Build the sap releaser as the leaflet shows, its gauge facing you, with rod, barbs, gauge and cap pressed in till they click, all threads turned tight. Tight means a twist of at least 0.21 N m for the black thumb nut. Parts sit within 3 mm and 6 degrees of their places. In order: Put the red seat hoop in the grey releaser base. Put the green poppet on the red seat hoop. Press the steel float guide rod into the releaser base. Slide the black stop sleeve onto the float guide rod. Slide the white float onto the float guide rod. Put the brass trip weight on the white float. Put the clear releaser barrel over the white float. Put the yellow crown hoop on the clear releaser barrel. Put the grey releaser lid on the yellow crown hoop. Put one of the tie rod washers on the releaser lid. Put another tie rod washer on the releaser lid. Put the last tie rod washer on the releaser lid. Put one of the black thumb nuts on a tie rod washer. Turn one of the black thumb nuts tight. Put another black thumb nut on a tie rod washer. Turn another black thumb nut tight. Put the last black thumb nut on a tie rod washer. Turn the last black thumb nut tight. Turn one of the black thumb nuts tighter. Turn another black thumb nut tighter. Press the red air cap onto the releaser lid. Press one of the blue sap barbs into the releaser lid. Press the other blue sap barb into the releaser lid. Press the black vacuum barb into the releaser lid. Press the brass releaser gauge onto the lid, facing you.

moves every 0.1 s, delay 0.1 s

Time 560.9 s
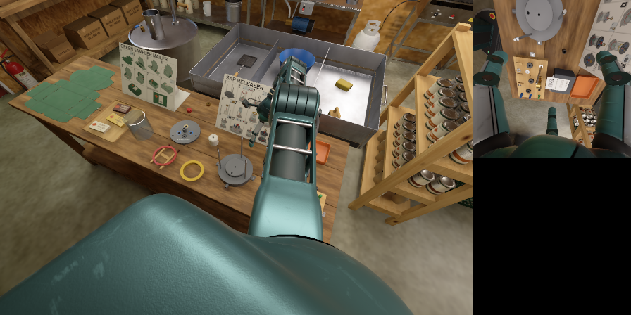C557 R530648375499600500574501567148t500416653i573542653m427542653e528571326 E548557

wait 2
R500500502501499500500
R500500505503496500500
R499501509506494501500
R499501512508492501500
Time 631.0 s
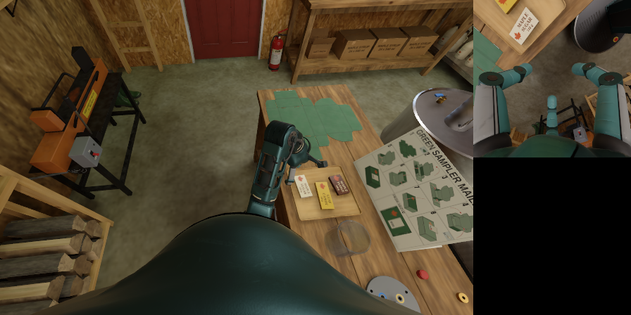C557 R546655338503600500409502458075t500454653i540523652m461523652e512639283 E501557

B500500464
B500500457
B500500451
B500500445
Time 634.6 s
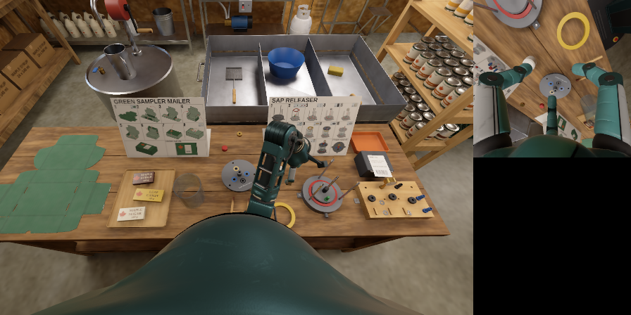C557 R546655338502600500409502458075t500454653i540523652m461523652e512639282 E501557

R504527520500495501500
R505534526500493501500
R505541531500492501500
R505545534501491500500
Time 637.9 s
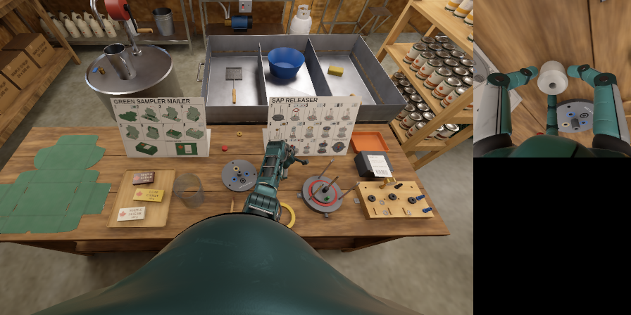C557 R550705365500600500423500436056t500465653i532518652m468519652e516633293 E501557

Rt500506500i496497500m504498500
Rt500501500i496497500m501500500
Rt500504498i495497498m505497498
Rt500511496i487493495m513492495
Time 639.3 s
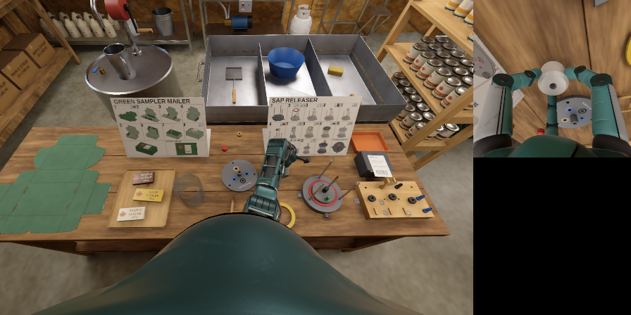C557 R551699364500600500423500437045t500472652i527516652m472516652e516634292 E501557

R523456487500506500500
R526452485499506500500
R527449484499506500500
R527448484499507500500
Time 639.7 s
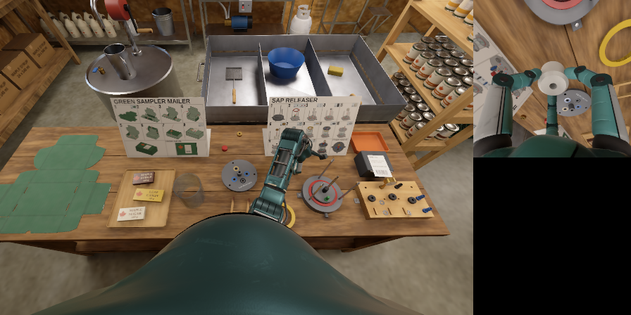C557 R561680359500600501417500444045t500472652i527516652m472516652e519634289 E501557

R527449485499507500500
R526450486500507500500
R524456487500506501500
R522463488499506501500
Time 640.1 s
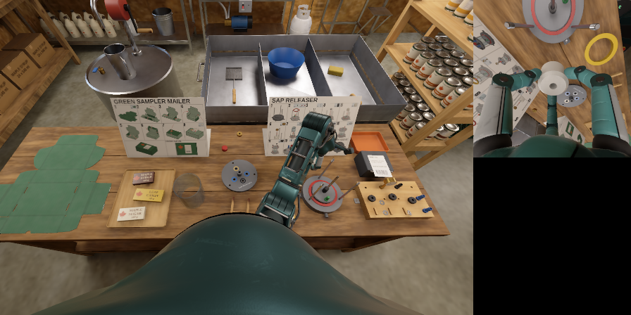C557 R573658352500600501412501452045t500472652i527516652m472516652e526631292 E501557

R524472486499506500500
R529481483499507500500
R535492480500509500500
R539500478500510500500
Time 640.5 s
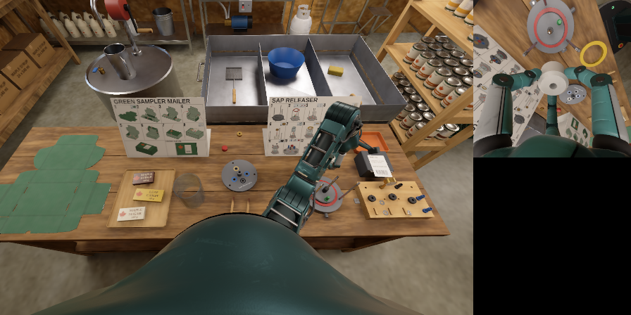C557 R584648345500600500408500461045t500472652i527516652m472516652e534626294 E501557

R534508481499509500500
R525513486499506500500
R513515492500503499500
R505514497
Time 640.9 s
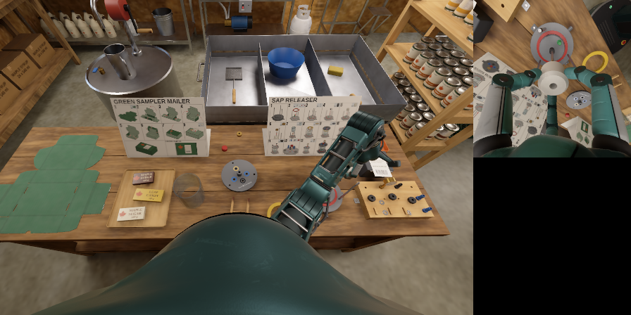C557 R597652338499600500404499472045t500472652i527516652m472516652e540624291 E501557

R500509499
hold
hold
hold
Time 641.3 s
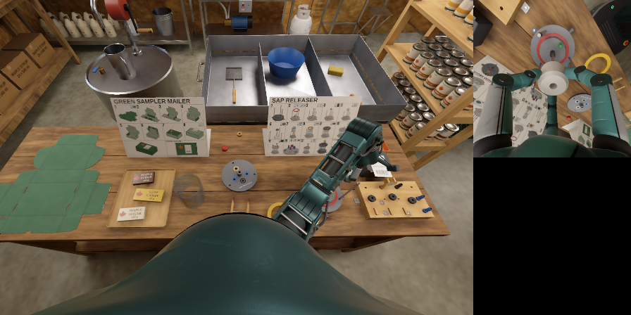C557 R598655338500600500404500472045t500472652i527516652m472516652e540625289 E501557

R500501500
R500502500499500500500
hold
R500501500
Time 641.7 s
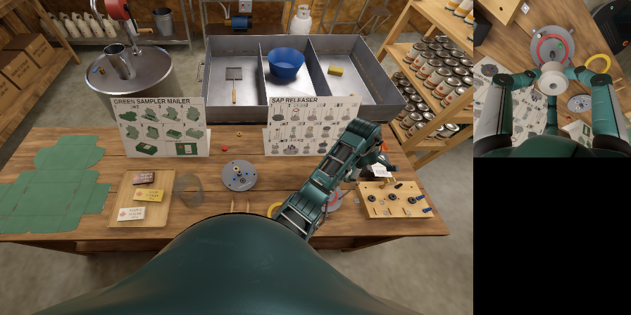C557 R598655338500600499404500472045t500472652i527516652m472516652e540625289 E501557

R500502500
R500503500
R500504500
R499504500
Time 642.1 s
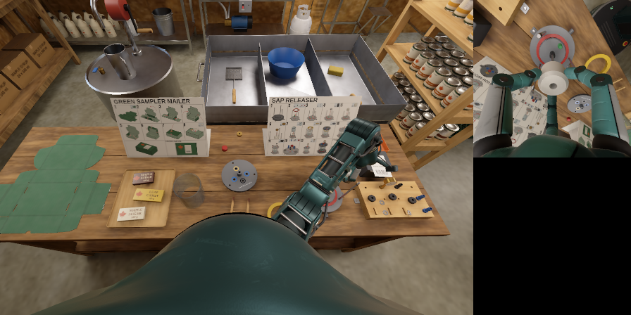C557 R598656338500600499404500472045t500472652i527516652m472516652e540625289 E501557

R499504500
R500504500
hold
hold
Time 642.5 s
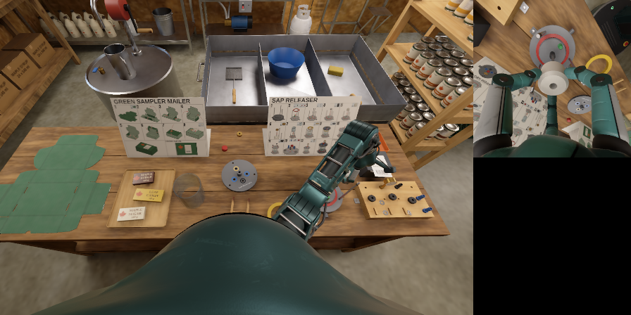C557 R598658338500600499404500472045t500472652i527516652m472516652e539626289 E501557

hold
R500507500
R499514500
R499521500
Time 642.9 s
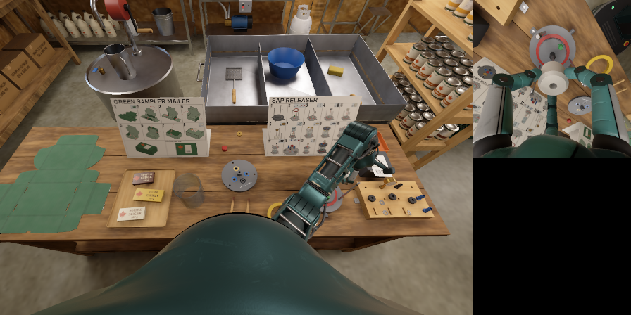C557 R598660338500600499404500472045t500472652i527516652m472516652e539626289 E501557

R500525500
R500529500
R500530499
R500528499
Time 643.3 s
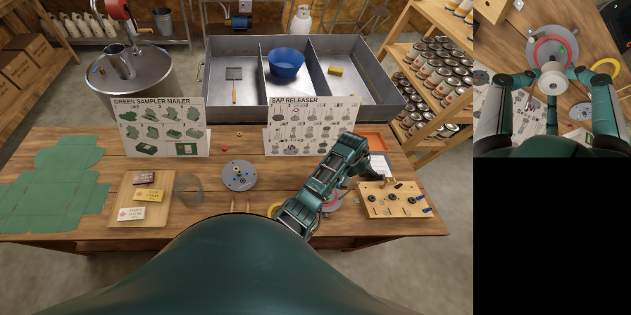C557 R598672338500600499404499473045t500472652i527516652m472516652e537629287 E501557

R500525500
R500521500
R500517500
R500513500
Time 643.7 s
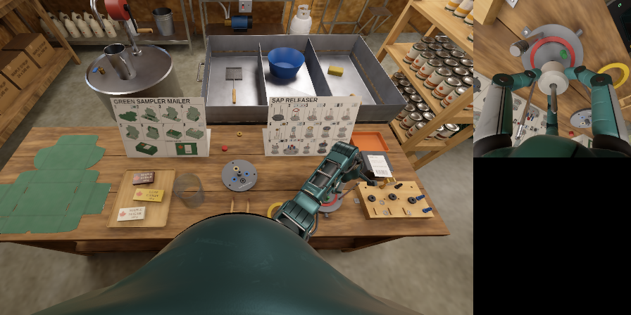C557 R598682337500600499404499473045t500472652i527516652m472516652e536630285 E501557

R500509500
R499504500
hold
hold
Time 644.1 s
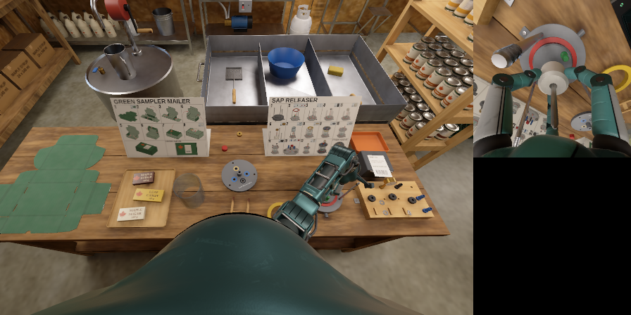C557 R598685337500600499404500473045t500472652i527516652m472516652e536630285 E501557

hold
Rt500508497i489494496m510494496
Rt500499500i499500500m501500500
Ri501500500m499500500
Rt500499500i501501500m499501500
Rt500499500i501501500m499501500
Rt500498500i502501500m498501500
Rt500490500i507504500m493504500
hold
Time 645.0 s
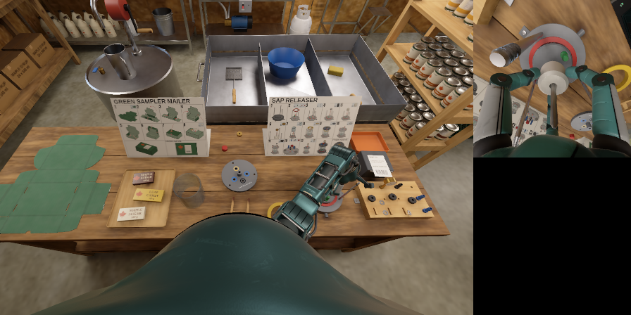C557 R598685337500600499404500473051t500468652i530517652m469518652e536630285 E501557

Ri504502500m497502500
hold
hold
hold
R505495501503504501500t500505500i496498500m504498500
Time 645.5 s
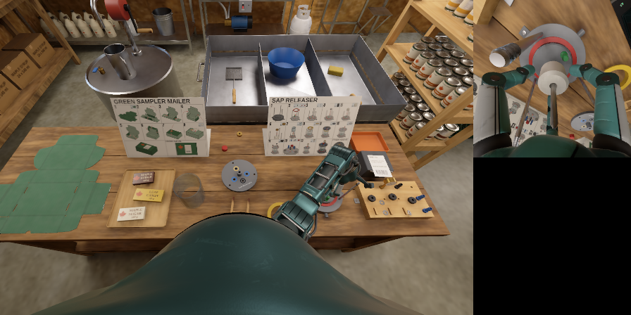C557 R598685337500600499404500473066t500459652i535520652m464521652e536630285 E501557

R510491501506509502500
R515486502509514502500t500505500i496498500m504498500
R517482502512518503500t500505500i496498500m504498500
R518478505515521505500t500505500i499500500m504498500
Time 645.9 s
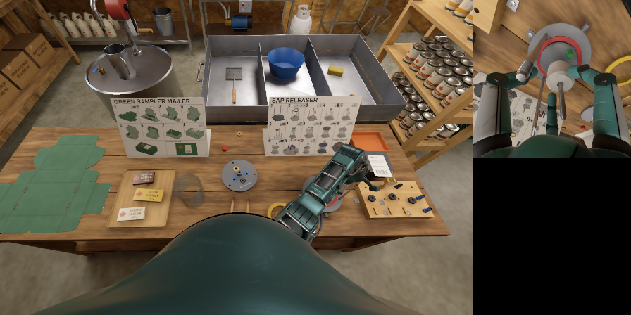C557 R602681338498599510401499488056t500465652i532518652m468519652e538629285 E501557

R518477507516523506500t500504500i501501500m504498500
R515477511516524506500t500504500m504498500
R513477513517524506500t500504500m504498500
R509477517517523506500t500504500m503498500
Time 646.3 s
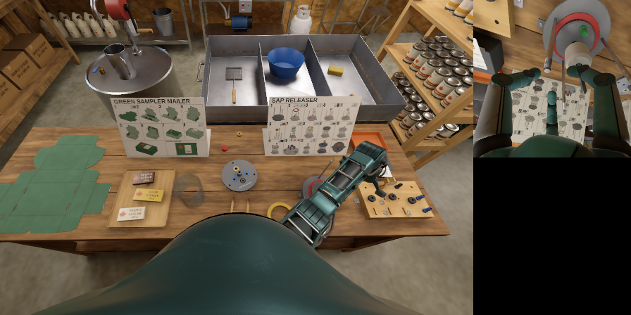C557 R609671343497594534403489521049t500471652i532518652m473516652e544626285 E501557

R506477520517523506500t500504500m503498500
R501478523517522507500t500504500m503498500
R498480525518522508500t500504500m503498500
R495481528518522509500t500504500m503498500
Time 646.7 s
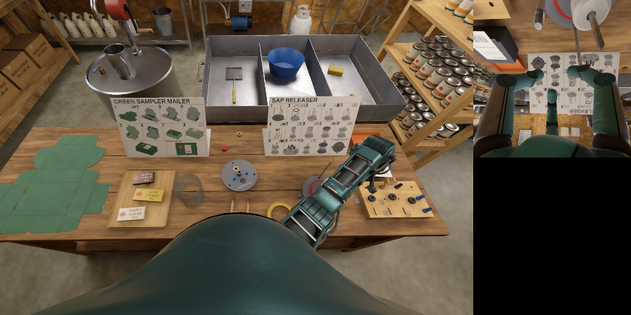C557 R611661353504582557417471547043t500476652i532519652m476514652e546624286 E501557

R491482531518522509500t500504500m503498500
R486483533517522509500t500504500m503498500
R483485533517522510500t500504500m503498500
R480486534517522511500t500504500m503498500
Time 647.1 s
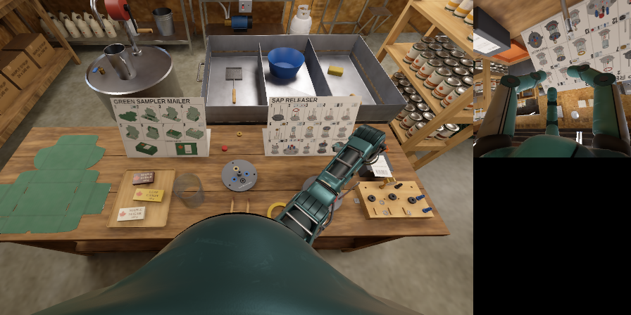C557 R607653366516566574441447561036t500481652i532519652m480512652e543623289 E501557

R477488533517522511500t500504500m503498500
R473489532517522511500t500504500m504498500
R471490530516522512500t500504500
R469492528516521513500t500504500m504498500
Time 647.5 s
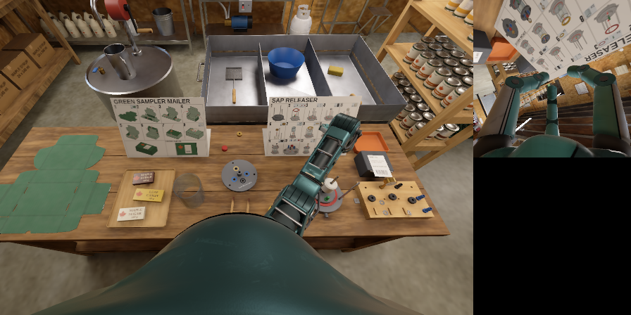C557 R597647381532550580472424559030t500486652i532519652m484509652e537624294 E501557

R468494526516521513500t500504500m504498500
R467496523515522514500t500504500m504498500
R466496520515522514500t500504500m504498500
R466497516515521514500t500504500m504498500
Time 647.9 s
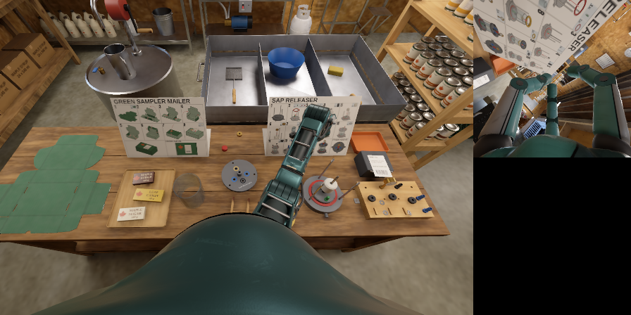C557 R584644392549540577506410543023t500491652i532519652m488507652e528625298 E501557

R466498514515521515500t500504500m504498500
R467499511514521516500m504498500
R468500509513521516500m505497500
R469501507513520517500
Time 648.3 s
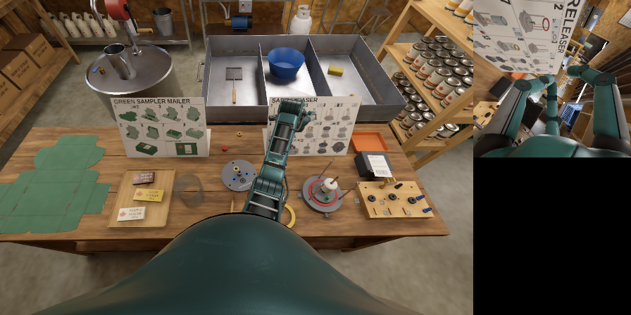C557 R569644397564538567536408517019t500494653i532519652m491505653e520625301 E501557

R469502506513520518500t500504498i496497499m505497497
R469502505513520518500t500502499i498499500m504497498
R470502504512520518500i496498500
R471503503512519519500i497498501
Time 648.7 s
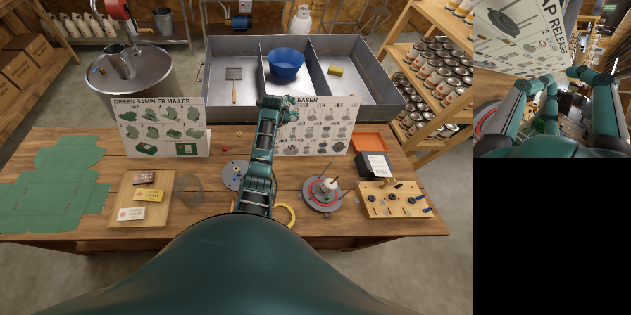C557 R556645399572544554559421486016t500494653i530517652m492505654e513625304 E501557

R471503503512519520500i496498500
R472503504511518521500i496497500
R472503505510518521500i495497500
R473503505510518521500
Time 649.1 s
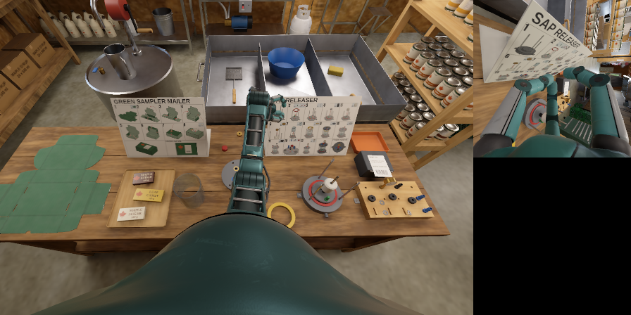C557 R544646401570558542571446456013t500494653i525515652m492505654e508624306 E501557

R473501506510517522500t500501500i496497500m504498499
R474500507510516523500i495497500
R473499508510516523500t500501499i495497500
R474497509509516523500i495497500
